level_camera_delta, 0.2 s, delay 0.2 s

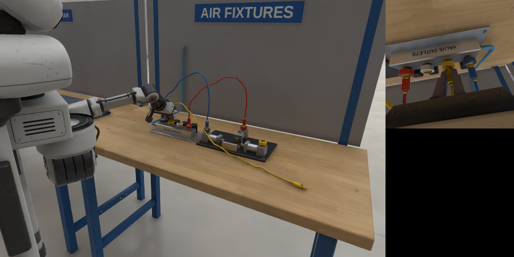R -101 403 1227, 32 68 66, -90 1 44, 14. Camera 490, 1 35 94, 100 -2 0

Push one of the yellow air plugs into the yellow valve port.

R501497499500500500526
